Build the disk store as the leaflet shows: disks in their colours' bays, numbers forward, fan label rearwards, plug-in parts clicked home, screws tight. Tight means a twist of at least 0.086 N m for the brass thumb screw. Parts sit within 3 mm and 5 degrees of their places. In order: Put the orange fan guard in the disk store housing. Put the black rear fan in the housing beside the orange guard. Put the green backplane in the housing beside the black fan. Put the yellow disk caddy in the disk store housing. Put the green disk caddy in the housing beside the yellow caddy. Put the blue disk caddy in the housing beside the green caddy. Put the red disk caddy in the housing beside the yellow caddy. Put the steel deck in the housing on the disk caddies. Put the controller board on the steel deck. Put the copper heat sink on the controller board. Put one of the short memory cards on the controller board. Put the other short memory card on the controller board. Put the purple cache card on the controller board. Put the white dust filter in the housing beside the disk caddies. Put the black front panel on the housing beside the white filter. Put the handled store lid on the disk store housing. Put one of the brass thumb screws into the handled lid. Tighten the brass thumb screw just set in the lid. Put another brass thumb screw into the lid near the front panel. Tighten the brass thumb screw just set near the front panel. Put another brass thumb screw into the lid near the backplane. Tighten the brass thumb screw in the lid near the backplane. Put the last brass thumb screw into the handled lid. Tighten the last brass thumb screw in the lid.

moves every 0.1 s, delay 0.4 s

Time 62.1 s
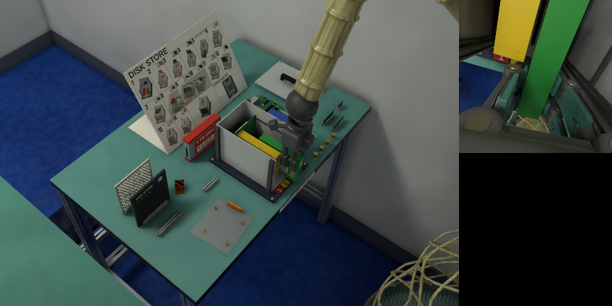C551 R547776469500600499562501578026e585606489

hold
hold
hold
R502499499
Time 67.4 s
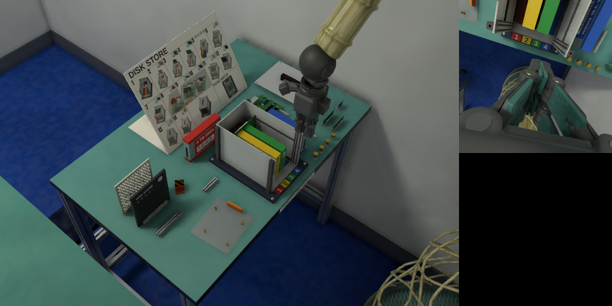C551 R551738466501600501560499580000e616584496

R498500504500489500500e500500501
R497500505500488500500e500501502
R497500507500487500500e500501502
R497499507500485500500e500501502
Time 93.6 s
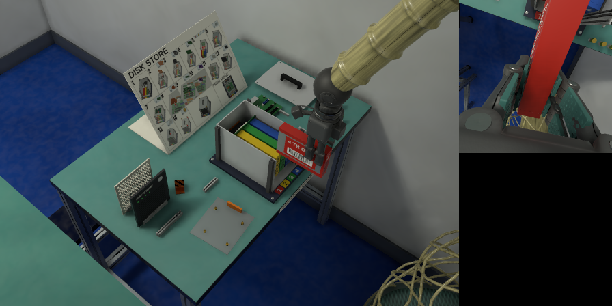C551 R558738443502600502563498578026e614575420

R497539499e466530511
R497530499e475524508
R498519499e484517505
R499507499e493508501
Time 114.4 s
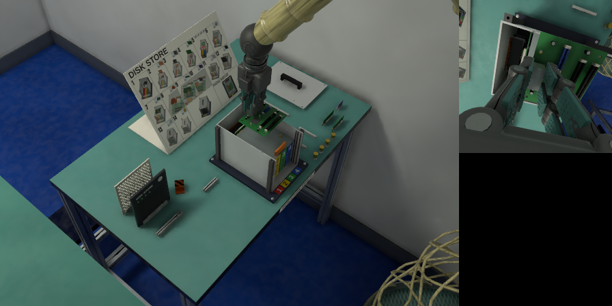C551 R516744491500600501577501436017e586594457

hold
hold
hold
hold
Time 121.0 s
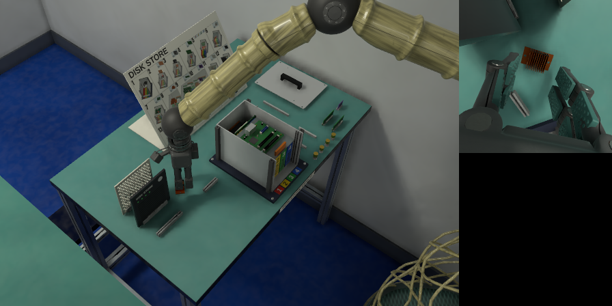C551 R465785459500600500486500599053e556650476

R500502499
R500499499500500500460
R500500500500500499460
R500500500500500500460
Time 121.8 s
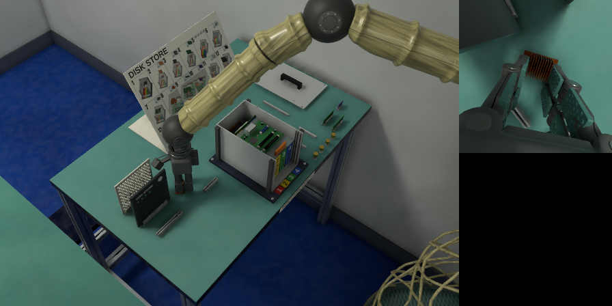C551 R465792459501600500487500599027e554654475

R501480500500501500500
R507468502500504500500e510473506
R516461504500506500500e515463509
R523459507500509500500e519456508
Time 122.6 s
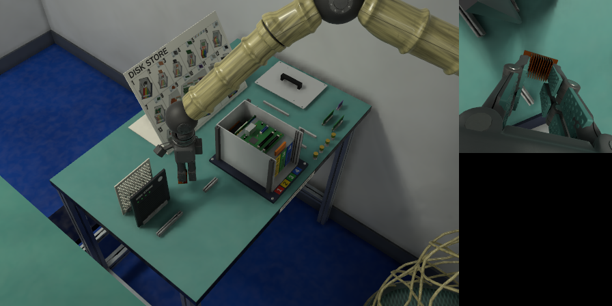C551 R469777460500600500493500600027e558643477

R531460510500514499500
R532461510500514499500
R534465511500514499500
R539475512500516499500e530467502
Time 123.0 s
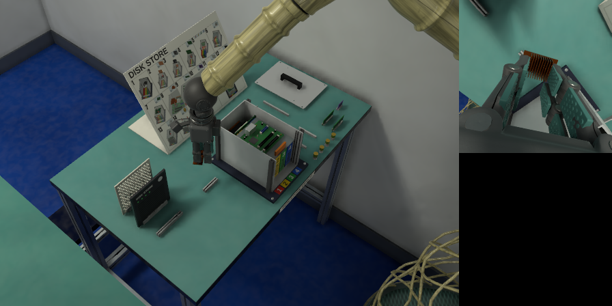C551 R482761465500600500513500599027e569623479

R544487514500519499500e527471501
R547497516500520499500e524475498
R545504515500519499500e519481496
R535518511500515499500e506494496
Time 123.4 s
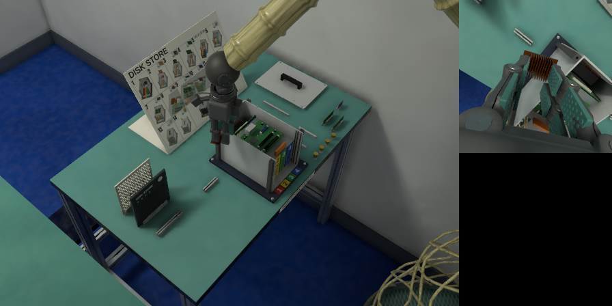C551 R497745469500600500533500594027e582605480

R522529507500510499500e492506497
R510529503e487511498
R503521501501501500500e489510499
R501509500e494505499
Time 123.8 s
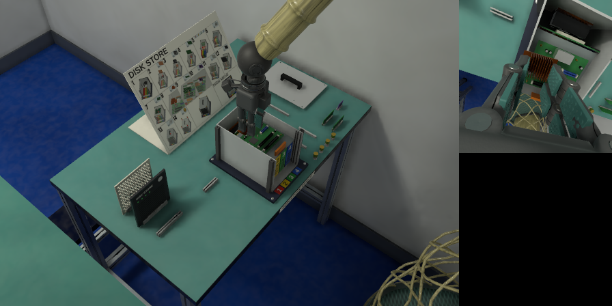C551 R516745476500600500559500581027e592594480

R501502499e498502499
hold
hold
R499503500
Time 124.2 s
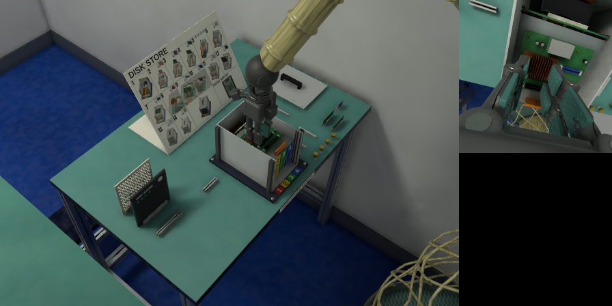C551 R520756477501600500564499577027e589598479

R500507499499500500500
R501508499
R500507500
R500507500
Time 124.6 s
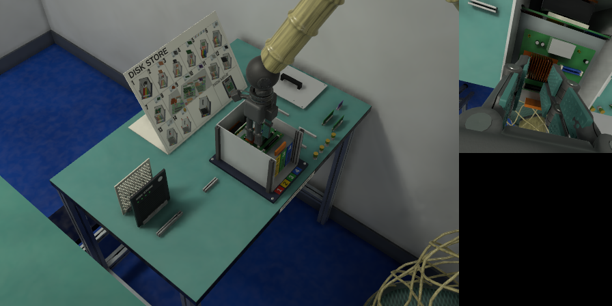C551 R520756477501600500564499577027e588598479

R500507500
R501511500
R501514500
R500514500
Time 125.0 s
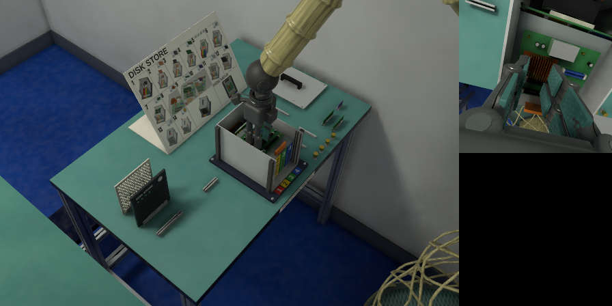C551 R520759477501600500564500577027e586600480

R500513500
R500508500
R500503500
R500502500
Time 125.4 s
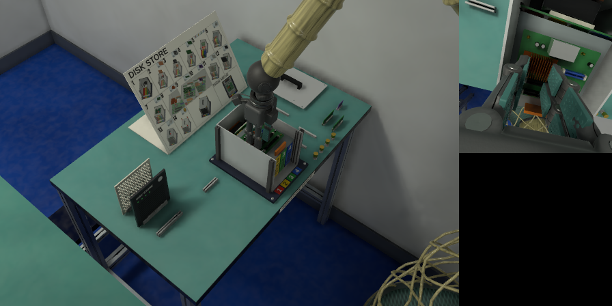C551 R520759477500600500564500577027e586601479

hold
hold
R500500500500500500500
hold
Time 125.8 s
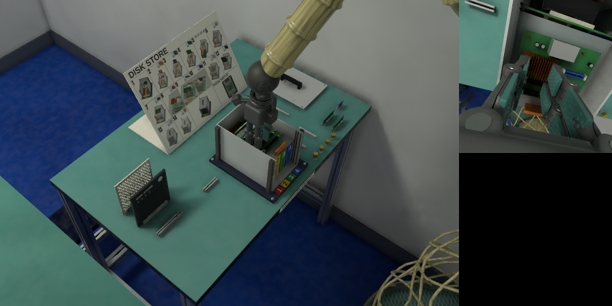C551 R520759477500600500564500577027e586600479

hold
hold
R500500499500500500512
hold
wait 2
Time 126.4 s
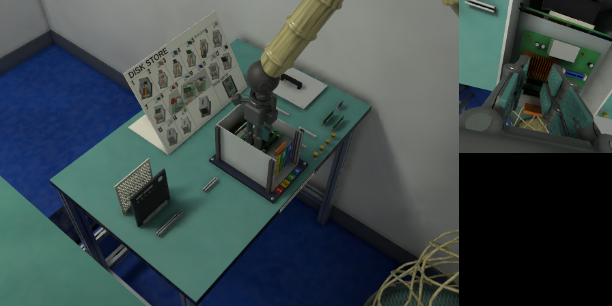C551 R520759477500600500564500577027e586600479

R500496500
R500489500500500499500
R501479500
R501469500
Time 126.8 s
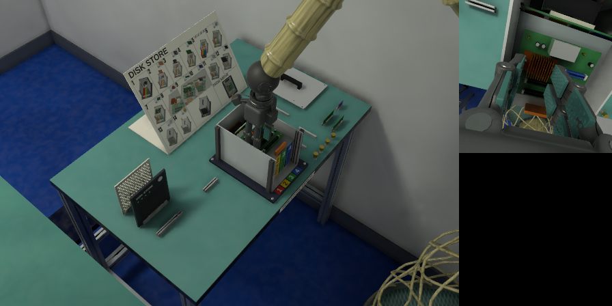C551 R520759477500600500564500577039e586600479

R508468504500504500493
R523479514499513500500
R535491523499521500500
R541498528499524500500
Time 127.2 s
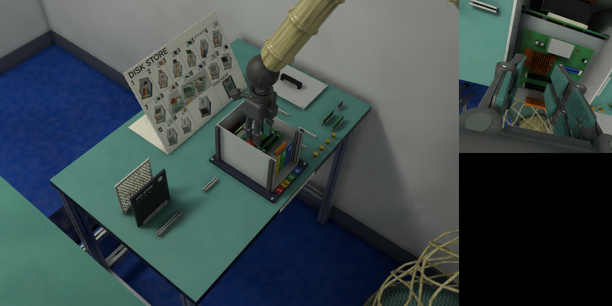C551 R520753477501600500564499577039e589598479

R542501528500525501500
R542504528500526500500e517490505
R542507527500525500500e514493507
R541512527500524500500
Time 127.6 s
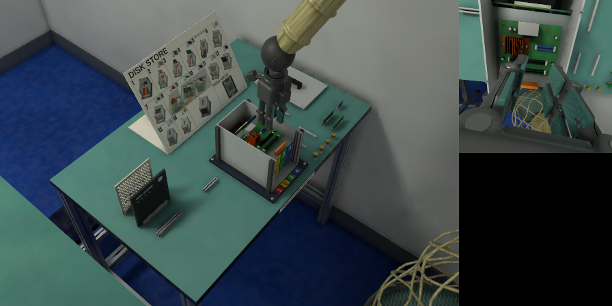C551 R531745484500600499579500561032e599589479

R539516527500524500500
R538520525500523500500
R538523524501522500500
R537525524501522500500
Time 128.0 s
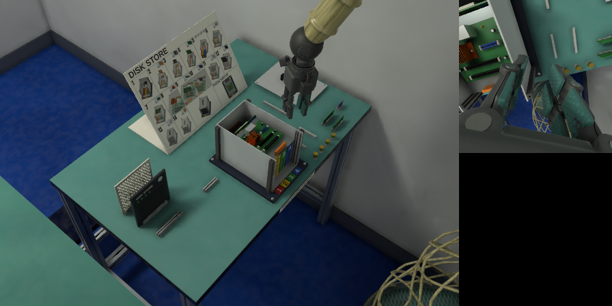C551 R548747495499600499595502531032e607584482

R535526524500522500500
R535527524500521500500
R536527524501521500500
R536527523501521500500
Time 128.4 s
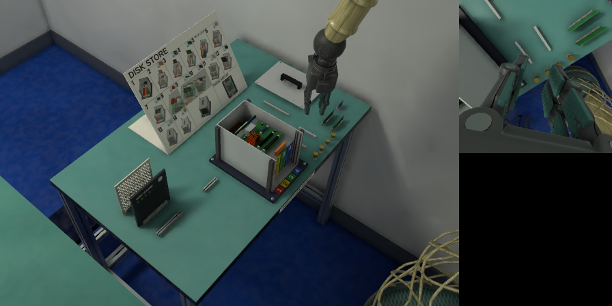C551 R567757508497600500600503492032e607586488

R535526522501521500500
R532525521500519500500
R527524517500515500500
R516521510501509500500
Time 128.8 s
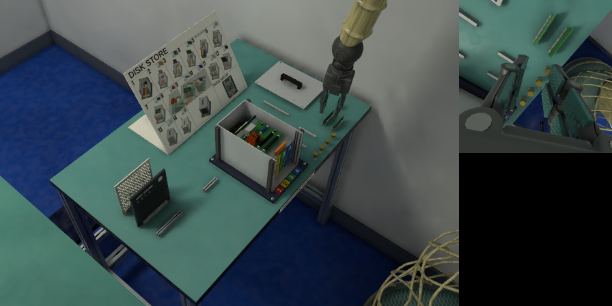C551 R582769518497600501592503460032e606593499

R506515503501504500500
hold
R500500499
hold
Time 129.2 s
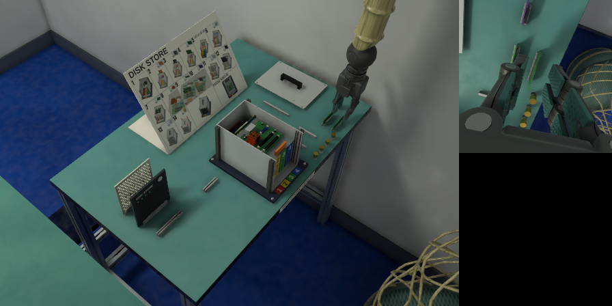C551 R594778526497600501580503439032e608601514

hold
R499509500501500500494
R499517501
R499519501
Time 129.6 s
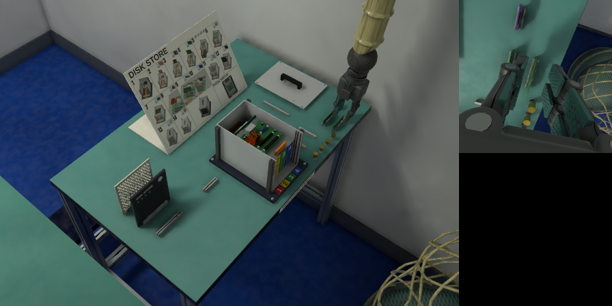C551 R596782527497600502577504437032e607605517

R500515501501500501500
R501508499
R500502499
hold
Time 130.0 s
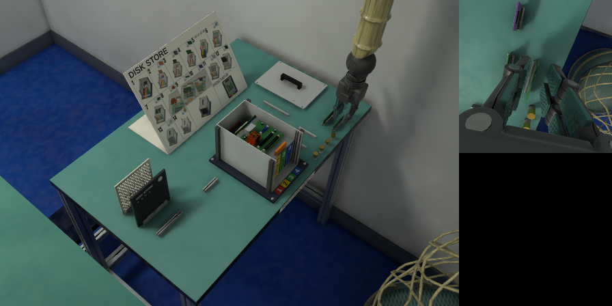C551 R595787527497600503577504437026e605608519

R500500499500500500474
hold
hold
hold
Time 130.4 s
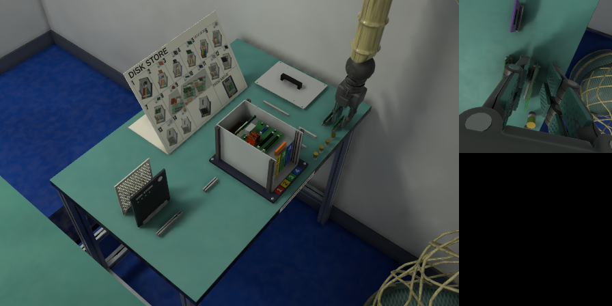C551 R595790527496600504577505437026e603612522

R501499499
hold
hold
R501489499
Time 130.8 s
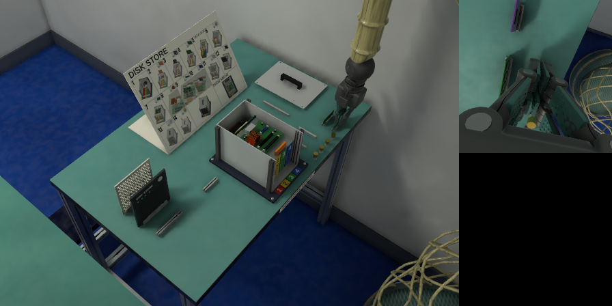C551 R595790527496600504577505437002e603612522

R500478498
R492467492
R483463486
R473463481499500499500
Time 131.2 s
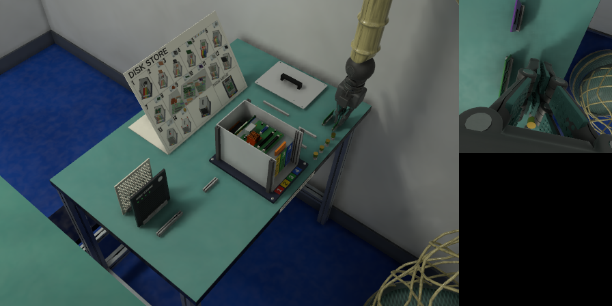C551 R595790528496600504577506437002e604612522

R467466478
R465467477499500499500
R466467476499500499500e496478453
R466467476499500499500e500480456
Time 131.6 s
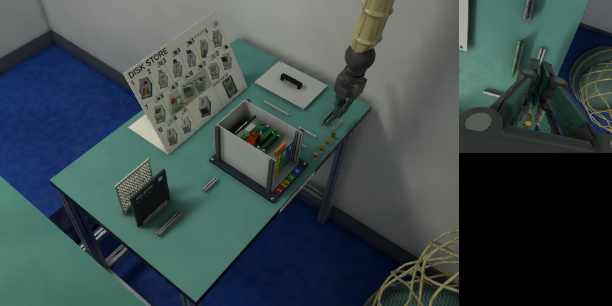C551 R590776523496600504577505437002e606601511

R466467477
R466467477499500499500
R464468477
R463472474
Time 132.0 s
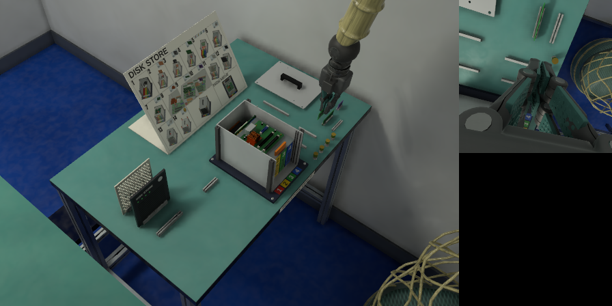C551 R575762513498600503577503437002e603590490

R461478473499500499500
R459485472
R457492472499499499500e486507477
R456498471e484510481
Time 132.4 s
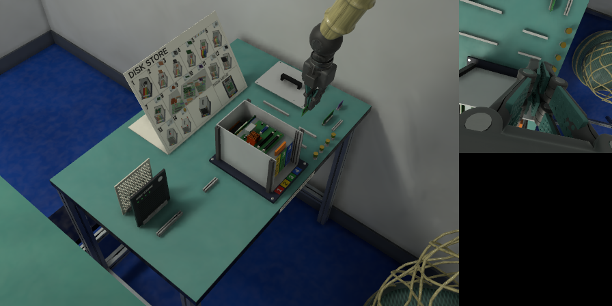C551 R560748503499600502577502436002e603583469

R458503472499500500500e481514481
R469517478e477519490
R480529486499500500500e475522501
R491530495e480519507
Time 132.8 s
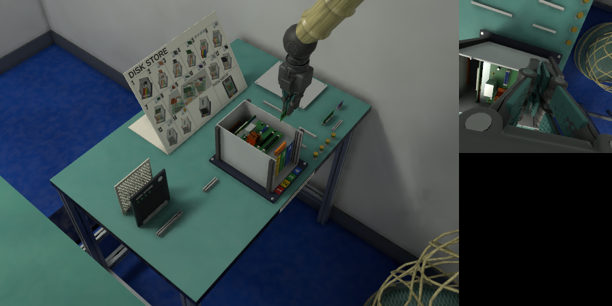C551 R544742493501600501577500437002e598584454

R498523500e487513508
R501511501e494506506
Re499501502
hold
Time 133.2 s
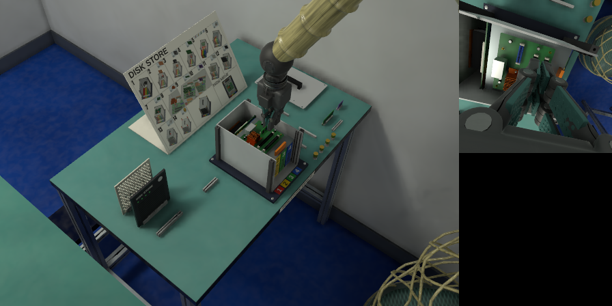C551 R529751483503600500578498437002e588592449

hold
R500500500
hold
R500502500
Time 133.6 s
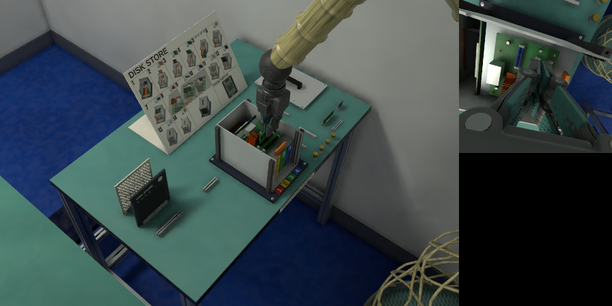C551 R529755483502600500578499437002e585595451

R500507500
R500510500
R499509500
R500508500
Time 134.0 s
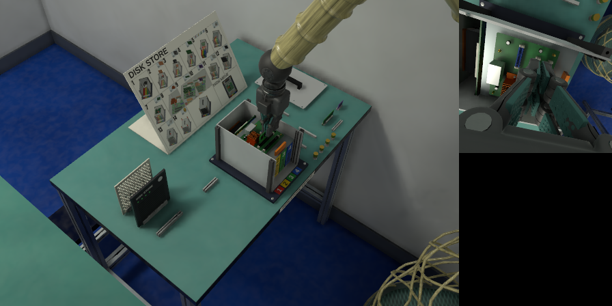C551 R529755483502600500578498437002e585595451

R500511500
R500511500500500500500
R500508500
R500507500
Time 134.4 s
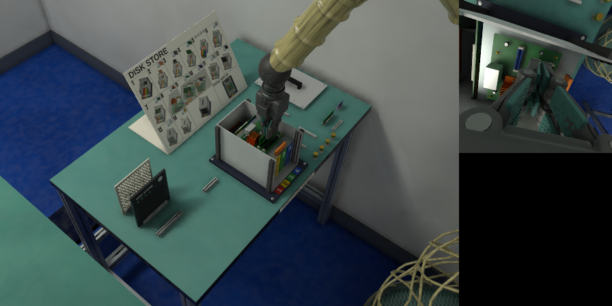C551 R529758483502600500578498437002e583597452

R500504500
R500503500
hold
hold
R500500500
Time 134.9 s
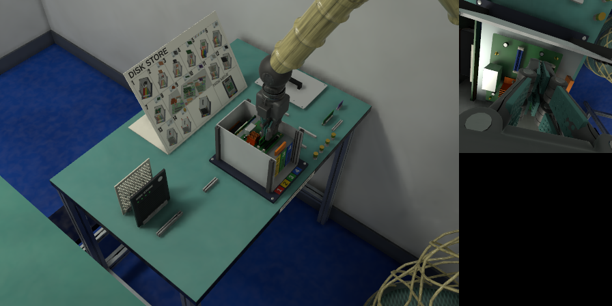C551 R529759483501600500578499437002e582598453

hold
hold
hold
R500500499500500500510
R500500499500500500507
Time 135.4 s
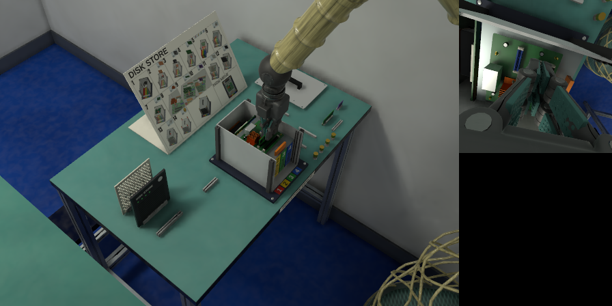C551 R529759483501600500578499437002e582598453

hold
hold
R500496500
R500488500
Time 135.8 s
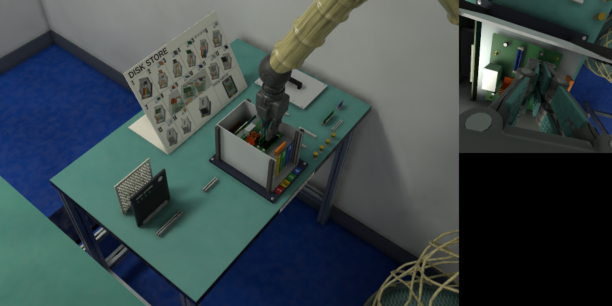C551 R529759483501600499578499437014e582598453

R504480503500497500540
R513477509500491500540
R522480517501484500540
R531488524501477499540
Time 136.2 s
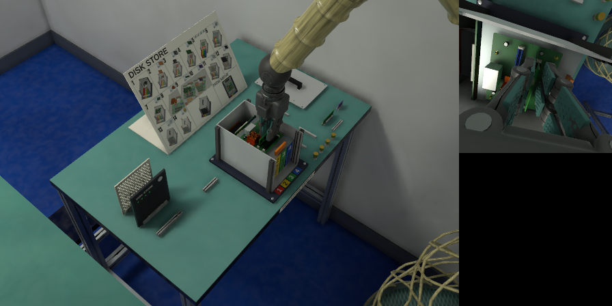C551 R529759483501600500578499437013e583598452

R535495527501473499536
R536500528501472500500
R537504528502472500500
R537509528502472500500
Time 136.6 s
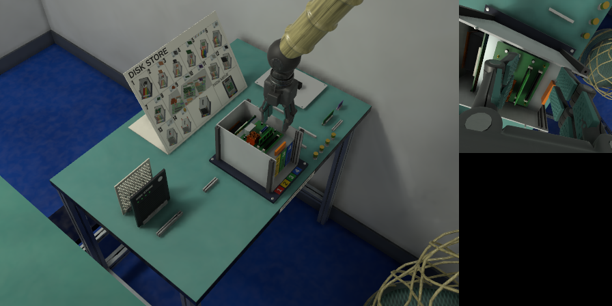C551 R536749488501600501588499452059e590591455

R536516527502473500500
R535524527501473500500
R535529527501473500500
R534532527502474500500
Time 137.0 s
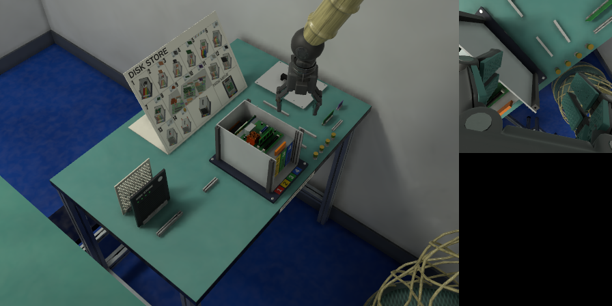C551 R552750501500600503600500493092e600585471

R534532525502475500500
R533532525502475500500
R533532525501475500500
R532532524501476500500
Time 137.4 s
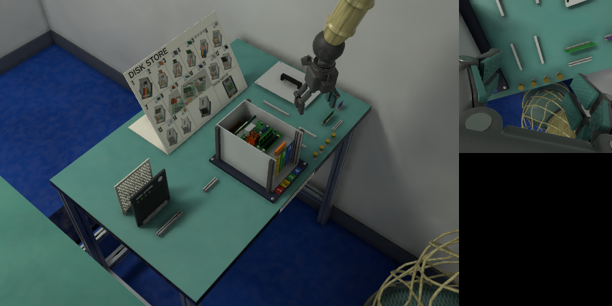C551 R567761513498600503594500534092e605589490

R526530519501481501500
R515524511501489501500
R506516504501495500500
R502507500
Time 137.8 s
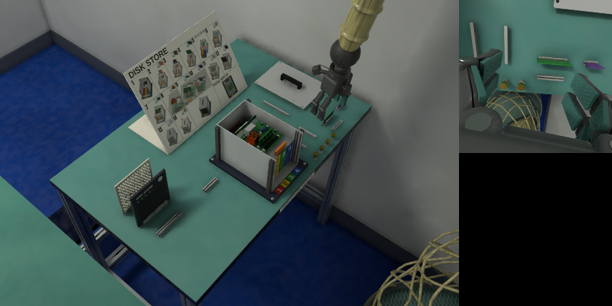C551 R582775524496600503574500567092e606598507

hold
hold
hold
R500507500501501501500
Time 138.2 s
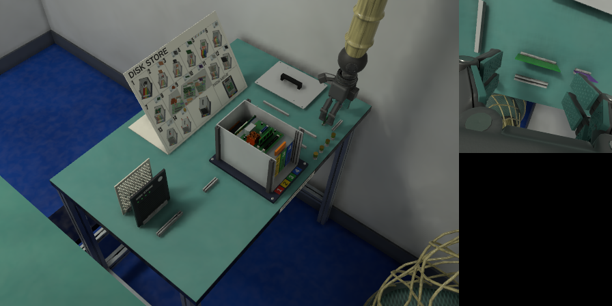C551 R588785528495600503563500578092e603607516

R499514500502501503500
R499515500502500503500
R500512500502500501500
R500506499
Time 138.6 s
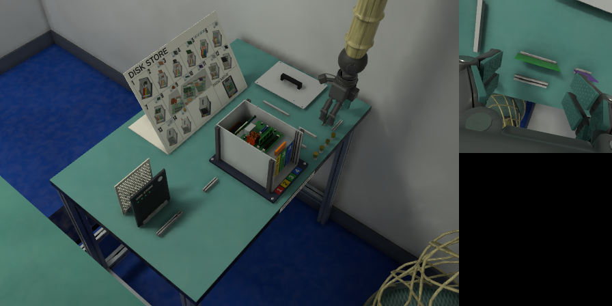C551 R588785528495600504563500578092e603607515

R500502499
hold
R500499500500500501460
R500499499500500501460
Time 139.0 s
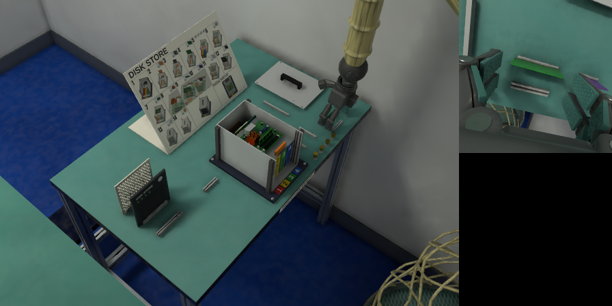C551 R588791528492599506563500577092e595613513

R500500499500500500460
R500500500500500500460
R500500500500500500490
R501500500500500500490
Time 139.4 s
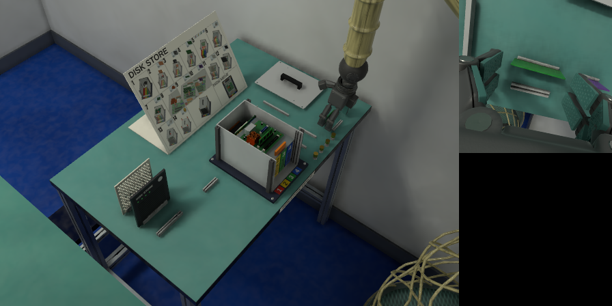C551 R588791528492599507564500577092e594614513

R500500500500500500490
hold
hold
hold
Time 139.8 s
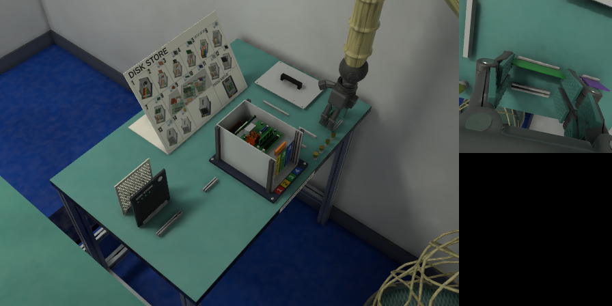C551 R588791528491599507564500577066e594614513

hold
R501490499
R500479498
R496467494
R490460488500500499500
R480461479
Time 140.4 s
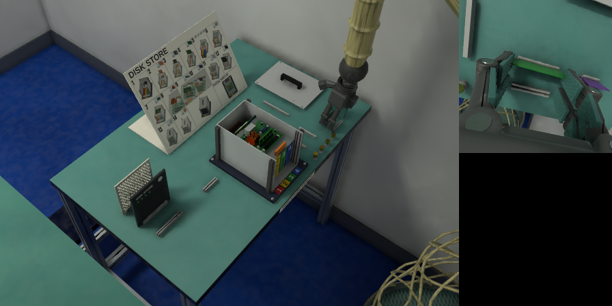C551 R588791528492599507564500577066e595614513

R473465473499500499500
R471467471499500498500
R471467471e515477480
R471467471499500499500e517479484
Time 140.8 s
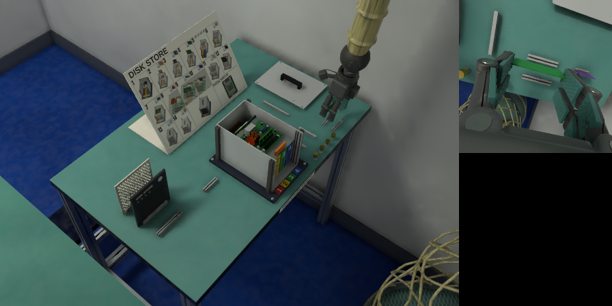C551 R585776525492599507564500577066e603602509

R471467472e516481484
R471468471498500499500e514484483
R470469470e511486483
R468473468
